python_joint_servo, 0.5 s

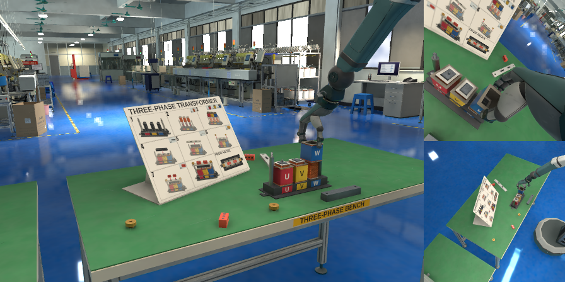R joints -8 41 103 8 8, 623 95 146, -16 6 -99, 99 3 -16, 50, tips 15 12 125, 21 77 126, 4 77 126. Torso joints 716. Base. Camera -214 882 416, 87 -44 -23, -45 -89 -1
arm.servo_j([-0.133, 0.709, 1.803, 0.138, 0.133])
arm.gripper.move(0.050)
arm.move_thumb(0.015, 0.012, 0.125)
arm.move_index(0.021, 0.077, 0.126)
arm.move_middle(0.004, 0.077, 0.126)
torso.move(0.716)
base.move(0.000, 0.000, 0.000)

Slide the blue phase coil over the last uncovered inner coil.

arm.servo_j([-0.134, 0.831, 1.777, 0.043, 0.134])
arm.gripper.move(0.035)
arm.move_thumb(0.016, 0.033, 0.122)
arm.move_index(0.020, 0.064, 0.123)
arm.move_middle(0.004, 0.069, 0.123)
